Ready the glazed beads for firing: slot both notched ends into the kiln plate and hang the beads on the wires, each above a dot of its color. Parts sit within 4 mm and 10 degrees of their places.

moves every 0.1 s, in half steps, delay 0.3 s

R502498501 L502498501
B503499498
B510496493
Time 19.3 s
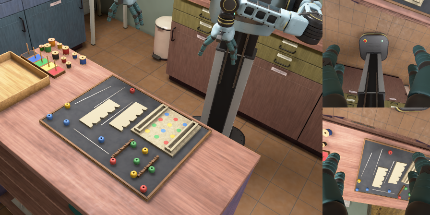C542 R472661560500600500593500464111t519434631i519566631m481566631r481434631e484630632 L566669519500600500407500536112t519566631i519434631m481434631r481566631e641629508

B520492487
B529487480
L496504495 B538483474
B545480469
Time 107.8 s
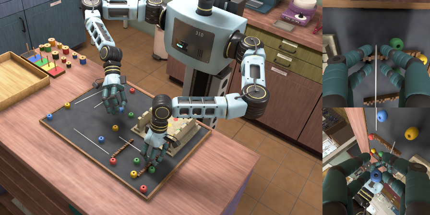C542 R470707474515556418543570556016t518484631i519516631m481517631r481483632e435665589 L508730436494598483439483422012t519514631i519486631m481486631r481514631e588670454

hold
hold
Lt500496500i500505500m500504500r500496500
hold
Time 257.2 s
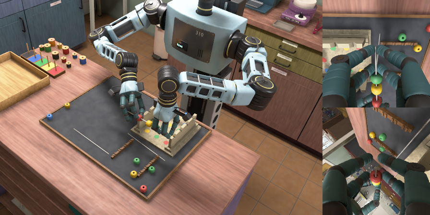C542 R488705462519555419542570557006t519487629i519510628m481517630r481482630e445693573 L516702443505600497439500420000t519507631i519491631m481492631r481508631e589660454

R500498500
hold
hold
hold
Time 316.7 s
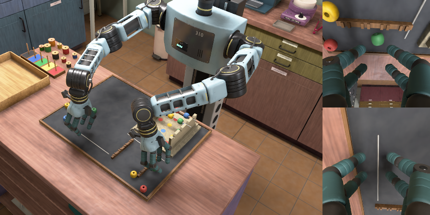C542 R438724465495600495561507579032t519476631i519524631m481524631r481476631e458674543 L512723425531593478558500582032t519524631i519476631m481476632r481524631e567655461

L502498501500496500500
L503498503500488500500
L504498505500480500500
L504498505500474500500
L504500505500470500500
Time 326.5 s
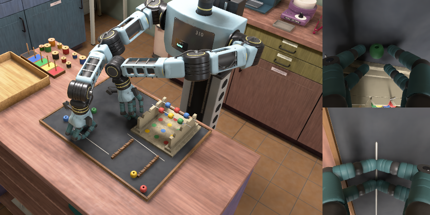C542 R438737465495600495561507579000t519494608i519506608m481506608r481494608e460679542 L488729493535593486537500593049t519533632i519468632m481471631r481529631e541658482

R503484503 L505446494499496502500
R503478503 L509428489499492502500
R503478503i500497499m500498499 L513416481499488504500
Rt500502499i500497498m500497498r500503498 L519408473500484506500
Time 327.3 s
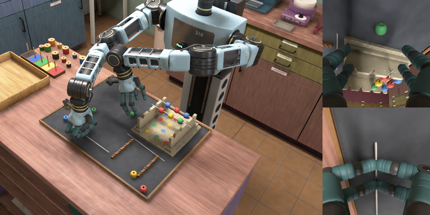C542 R438734465496600495562507578000t519495608i519505608m481506608r481495608e459678543 L490711490533594488530502595080t519548631i519452631m481452631r481548631e547648477

L564484392495448518500
L568494382495444520500
L571498381495442520500
L571500379494442521500
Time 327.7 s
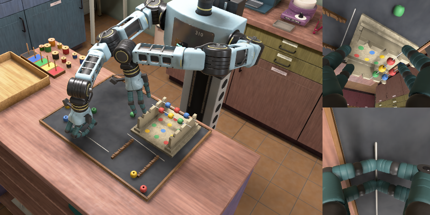C542 R438734465496600495562507579000t519495608i519506608m481506608r481495608e459678543 L497703477527596493507505600080t519548631i519452631m481452631r481548631e560642468

L571500381494442521500
L569498382494442521500
L568500384494442521500
L564506392495446518500e575510486
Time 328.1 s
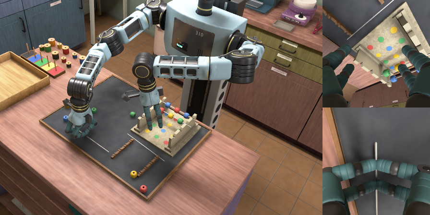C542 R438734465496600495562507579000t519495608i519506608m481506608r481495608e459678543 L507703459518598498477506597080t519548631i519452631m481452631r481548631e574642461

L557520404494452516500
L546536424496462514500
R501498504 L534554444496470509500
L522568462496478507500
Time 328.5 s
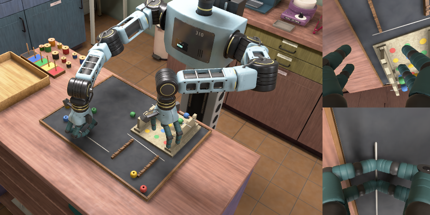C542 R438734465495600495562507579000t519495608i519506608m481506608r481495608e459678543 L519703437505600499443504582080t519548631i519452631m481452631r481548631e592645456

R501498504 L515576475497484505500
L512576484497488505500
L511564488497490505500
L508548491499492504500
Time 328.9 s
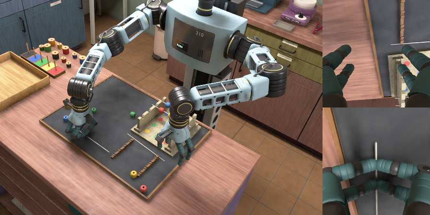C542 R438734465495600495562507579000t519495608i519506608m481506608r481495608e459678543 L525713427500600498429501571080t519548631i519452631m481452631r481548631e597649455

L507530494499494502500
hold
hold
hold
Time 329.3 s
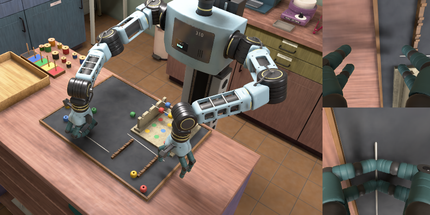C542 R438734465495600495562507579000t519495608i519506608m481506608r481495608e459678543 L526722425498600497425500567080t519548631i519452631m481452631r481548631e598653454

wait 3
L497498505
hold
Ri500496497
hold
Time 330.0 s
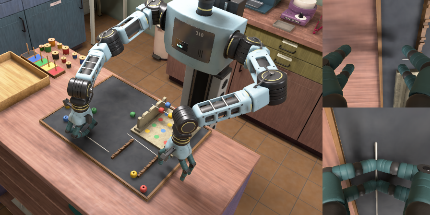C542 R438734465495600495562507579000t519495608i519506608m481506608r481495608e459678543 L526724424497600497425500566080t519548631i519452631m481452631r481548631e598654454

hold
R503492503
R507486502
R522478496498500501500
R542476488496500501500
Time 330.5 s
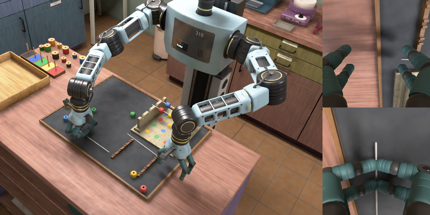C542 R438734465495600495562507579000t519495608i519505608m481506608r481495608e459678543 L526724424497600497425500566080t519548631i519452631m481452631r481548631e598654454

R570478477495500504500
R596484465493500506500
R615488460492500507500
R624492455490498507500
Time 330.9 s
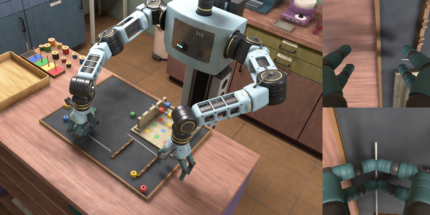C542 R442731463495600494562508578000t519495608i519505608m481506608r481495608e460677542 L526724425497600497425500566080t519548631i519452631m481452631r481548631e598654454

R624496455490498507500
R619500457489498505500
R600506464491498505500
R576514474
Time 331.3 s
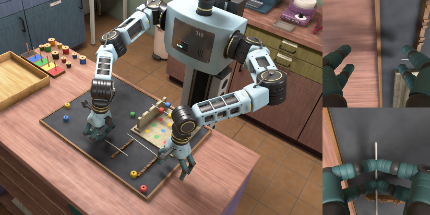C542 R461729456490599489561515578000t519495608i519505608m481506608r481495608e465678538 L526724424497600497425500566080t519548631i519452631m481452631r481548631e598654454

R548520486496500501500
R524524495
R509520502498500501500
R503512503
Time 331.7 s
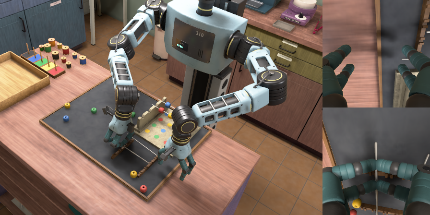C542 R477731449488598485559520578000t519495608i519505608m481506608r481495608e473678534 L526724424497600497425500566080t519548631i519452631m481452631r481548631e598654454

R501506502
hold
hold
R499498504
